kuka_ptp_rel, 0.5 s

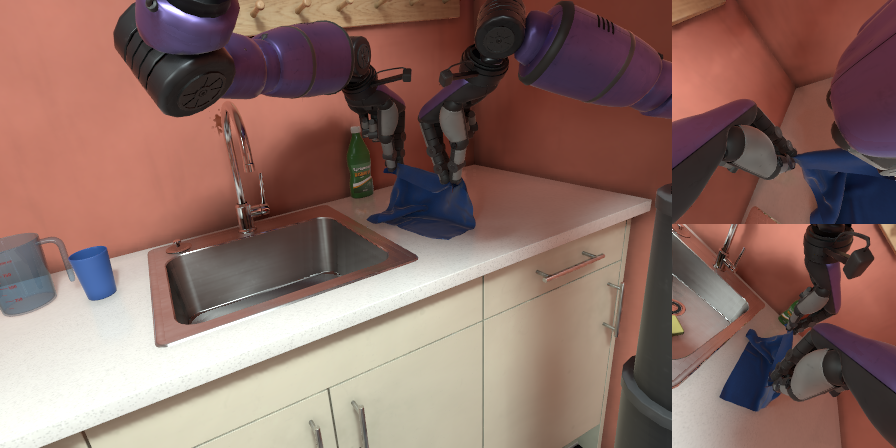R joints 15 12 -52 119 -16 -99 46, 568 -82 1048, 2 -13 -99, 100 0 2, 0, tips 27 70 219, 42 88 220, 11 89 220, -17 75 98, -39 73 89. L joints 52 19 -70 85 45 -48 12, 780 -57 1054, 7 -9 -99, -63 77 -11, 0, tips 25 -66 219, 42 -85 219, 11 -84 218, -18 -75 98, -39 -73 89. Torso joints 806. Camera -194 548 1306, 87 -36 -35, -42 -90 -12

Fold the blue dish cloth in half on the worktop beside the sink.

R: PTP_REL {A1 -3.88, A2 0.82, A3 1.43, A4 -6.49, A5 -10.31, A6 0.09, A7 10.32}
L: PTP_REL {A1 -1.32, A2 -9.98, A3 -1.82, A4 -13.98, A5 -1.70, A6 5.81, A7 -3.11}
